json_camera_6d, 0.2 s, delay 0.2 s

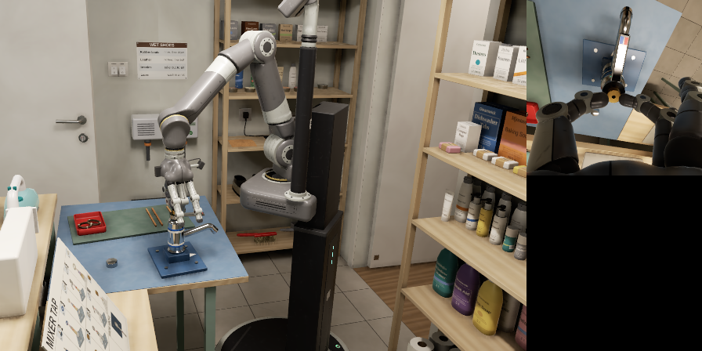R -280 110 1613, -3 95 30, 53 27 -80, 15, tips 0 -21 158, 30 111 167, 0 17 161, -30 111 168. Base. Camera 834, 5 -94 -33
{"arm": {"position": [-0.280, 0.110, 1.613], "rotation": [0.846, -0.136, 0.515, 0.532, 0.267, -0.803], "gripper": 0.015, "thumb": [0.000, -0.021, 0.158], "index": [0.030, 0.111, 0.167], "middle": [0.000, 0.017, 0.161], "ring": [-0.030, 0.111, 0.168]}, "base": [0.000, 0.000, 0.000]}

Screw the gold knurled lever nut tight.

{"arm": {"position": [-0.282, 0.110, 1.613], "rotation": [0.976, 0.114, -0.186, -0.211, 0.279, -0.937], "gripper": 0.001, "thumb": [0.000, -0.012, 0.154], "index": [0.030, 0.098, 0.175], "middle": [0.000, 0.003, 0.153], "ring": [-0.030, 0.099, 0.174]}, "base": [0.000, 0.000, 0.000]}
